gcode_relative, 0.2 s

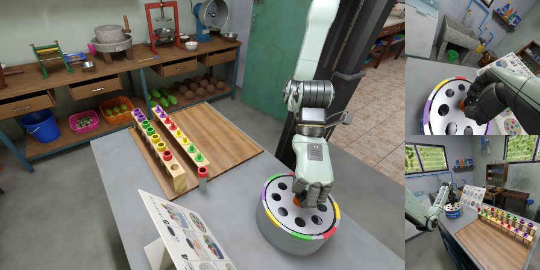R 451 423 164, -1 0 -100, 54 84 -1, 26, tips 19 33 148, 31 77 150, 8 80 150, -13 50 70. Camera 840 594 648, -32 -69 -65, -90 43 0

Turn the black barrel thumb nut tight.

G91 G1 X0.1 Y0.3 Z-0.1 A0.0 B-0.1 C-16.7 S11.8
M100 (middle) 0.2 -0.3 -1.0
M100 (ring) 0.0 0.8 -1.9
